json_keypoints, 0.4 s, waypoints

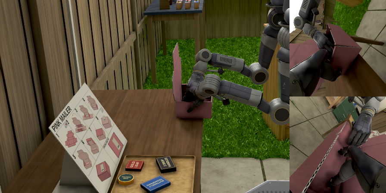R 487 -44 794, 31 2 -95, 0 100 2, 96, tips 15 -13 123, 21 107 123, 4 107 125, -13 107 122, -28 104 102. L 498 99 823, 59 -11 -80, 9 99 -7, 15, tips 15 -37 122, 20 -68 125, 4 -66 124, -12 -65 122, -27 -67 109. Base. Camera 391 1927 1595, 16 -92 -36, -99 -14 -7
{"right": {"points": [449.8, -46.0, 907.7, 487.4, -101.6, 792.5, 487.5, 14.4, 795.0], "thumb": [14.8, -13.1, 122.7], "index": [21.0, 106.5, 123.4], "middle": [3.6, 106.7, 125.4], "ring": [-13.0, 106.7, 121.6], "little": [-28.1, 104.3, 102.3]}, "left": {"points": [427.3, 111.9, 918.5, 499.9, 116.0, 821.5, 496.9, 81.6, 823.9], "thumb": [15.2, -37.1, 121.8], "index": [20.0, -67.7, 124.6], "middle": [4.4, -65.5, 123.8], "ring": [-12.1, -64.8, 121.7], "little": [-27.1, -66.8, 109.3]}, "base": [0.0, 0.0, 0.000]}

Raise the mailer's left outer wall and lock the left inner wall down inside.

{"right": {"points": [450.3, -46.3, 890.0, 485.9, -99.1, 774.4, 486.0, 10.6, 776.4], "thumb": [23.8, 2.0, 126.7], "index": [24.2, 91.0, 127.9], "middle": [3.6, 106.9, 125.2], "ring": [-12.9, 106.7, 121.6], "little": [-28.1, 104.5, 102.1]}, "left": {"points": [430.1, 112.4, 923.1, 501.3, 109.4, 825.9, 499.5, 88.7, 827.5], "thumb": [21.5, -65.4, 108.1], "index": [19.9, -46.8, 117.7], "middle": [4.7, -56.4, 120.0], "ring": [-12.1, -64.7, 121.8], "little": [-27.1, -66.7, 109.3]}, "base": [0.3, 0.1, 0.000]}
